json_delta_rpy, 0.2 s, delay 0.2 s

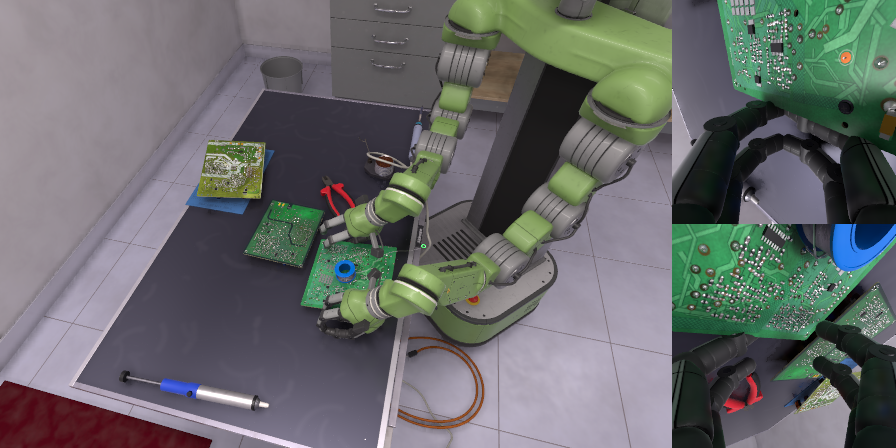R 547 -49 43, 33 -47 -82, 91 -6 41, 47, tips 19 -27 145, 18 36 147, -18 36 147, -18 -36 147. L 677 121 20, 47 -45 -76, -51 57 -64, 0, tips 18 5 144, 18 -4 145, -18 -5 144, -18 4 144. Camera 856 473 818, -32 -56 -77, -86 52 -2

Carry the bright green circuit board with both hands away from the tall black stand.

{"right": {"position": {"x": -4.8, "y": -4.0, "z": -1.1}, "grip": 0.43, "thumb": {"thumb_x": -0.5, "thumb_y": -5.7, "thumb_z": 1.2}}, "left": {"position": {"x": 3.2, "y": 3.2, "z": -0.2}}}
